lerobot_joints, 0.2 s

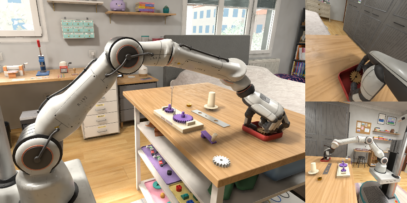R joints 7 39 67 -44 51 60, 855 -158 9, 21 12 -97, 51 -86 0, 28, tips 22 32 159, 24 99 156, 9 64 90, -14 60 80, -31 60 72. Torso joints 290. Base. Camera 89 -616 393, 46 83 -32, 88 -48 0
{"j1.pos": 7.4, "j2.pos": 39.1, "j3.pos": 67.1, "j4.pos": -44.3, "j5.pos": 51.0, "j6.pos": 60.0, "grip.pos": 21, "thumb_x.pos": 21.8, "thumb_y.pos": 31.9, "thumb_z.pos": 159.0, "index_x.pos": 23.8, "index_y.pos": 98.7, "index_z.pos": 156.0, "middle_x.pos": 8.9, "middle_y.pos": 64.1, "middle_z.pos": 89.9, "ring_x.pos": -14.1, "ring_y.pos": 60.4, "ring_z.pos": 79.8, "little_x.pos": -31.1, "little_y.pos": 59.9, "little_z.pos": 72.4, "t1.pos": 290.2, "forward.pos": 0.0, "left.pos": 0.0, "turn_left.pos": 0.0}

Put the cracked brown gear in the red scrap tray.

{"j1.pos": 7.4, "j2.pos": 39.0, "j3.pos": 67.1, "j4.pos": -44.3, "j5.pos": 51.0, "j6.pos": 59.9, "grip.pos": 23, "thumb_x.pos": 21.8, "thumb_y.pos": 28.8, "thumb_z.pos": 162.1, "index_x.pos": 22.8, "index_y.pos": 101.7, "index_z.pos": 156.0, "middle_x.pos": 8.9, "middle_y.pos": 64.1, "middle_z.pos": 90.5, "ring_x.pos": -14.3, "ring_y.pos": 60.8, "ring_z.pos": 79.7, "little_x.pos": -30.4, "little_y.pos": 59.5, "little_z.pos": 72.7, "t1.pos": 290.2, "forward.pos": 0.0, "left.pos": 0.1, "turn_left.pos": 0.0}
